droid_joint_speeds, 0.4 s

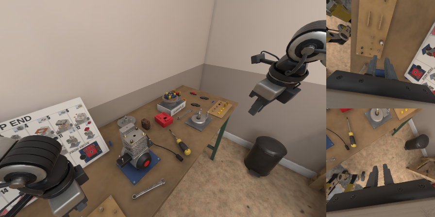R joints 131 76 -113 117 -89 92 18, 409 -362 317, 28 -11 -95, 32 -93 20, 15. L joints 107 53 -119 139 -100 74 36, 300 188 150, 7 4 -100, 76 64 8, 21. Torso joints 449. Base. Camera 128 -14 541, 82 -13 -55, -16 -99 0

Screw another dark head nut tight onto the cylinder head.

[0.00, 0.00, 0.00, 0.01, 0.00, 0.00, 0.00, 0.86, -0.75, -0.60, -0.02, -0.18, -0.57, -0.15, 1.89, 0.81, 0.003, 0.000, 0.000, 0.000]
